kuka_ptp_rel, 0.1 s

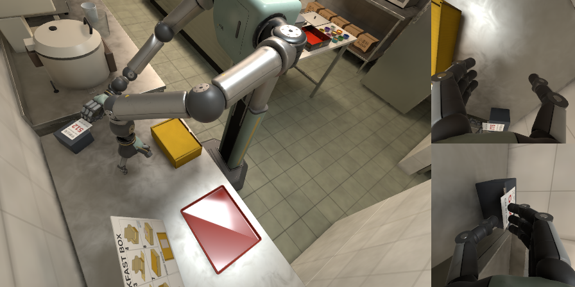R joints 35 28 -65 49 6 15 52, 740 -186 881, 81 48 -34, 29 17 94, 17, tips 0 -18 145, 23 17 146, 0 17 146, -23 17 146. L joints 85 23 -111 69 -67 4 -8, 606 182 964, -1 0 -100, 83 56 -1, 95, tips 0 57 145, 23 -56 147, 0 -56 147, -23 -56 147. Torso joints 909. Base. Camera 617 684 1780, -37 -45 -81, -88 45 15

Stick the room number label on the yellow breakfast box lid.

R: PTP_REL {A1 0.67, A2 -1.17, A3 0.02, A4 -1.92, A5 -0.28, A6 0.62, A7 -0.12}
R: GRIP(17.9)
L: PTP_REL {A1 0.01, A2 0.03, A3 0.01, A4 0.07, A5 -0.01, A6 -0.03, A7 0.03}
L: GRIP(95.9)
